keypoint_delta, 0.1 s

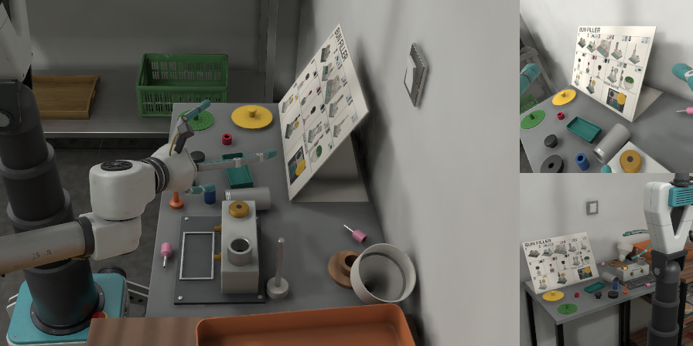R -38 691 894, 55 32 77, 47 65 -60, 175, tips 0 -96 200, 83 48 200, -83 48 200. Camera 897, 2 64 77, 100 -3 0

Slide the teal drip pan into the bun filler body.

R501499501i500500500
